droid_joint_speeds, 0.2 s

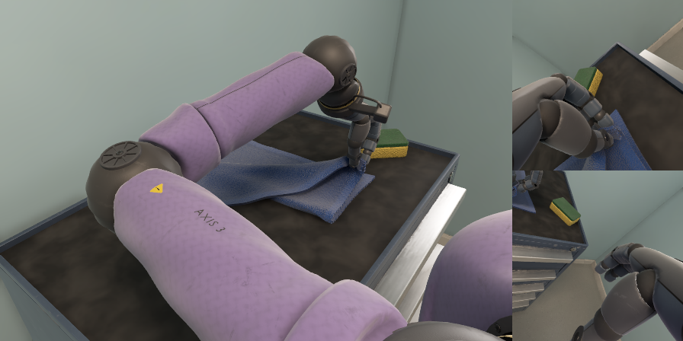R joints 124 40 -77 138 -92 100 -84, 372 -133 162, 0 0 -100, 100 0 0, 83, tips 17 -11 104, 26 92 107, 7 92 107. L joints 98 41 -78 101 81 -66 17, 557 128 67, 0 0 -100, -72 70 1, 0, tips 16 -28 106, 26 -43 107, 7 -44 107. Torso joints 292. Camera -2 353 407, 84 -8 -53, -11 -99 -2

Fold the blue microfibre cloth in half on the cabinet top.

[0.00, 0.00, 0.00, 0.00, 0.00, 0.00, 0.00, 0.00, 0.000, 0.000, 0.000, 0.000, 0.000, 0.000, 0.000, 0.000, 0.000, 0.02, -0.26, -0.04, -0.31, -0.15, -0.02, 0.17, 1.00, 0.000, 0.000, 0.000, 0.000, 0.000, 0.000, 0.000, 0.000, 0.000, 0.000]
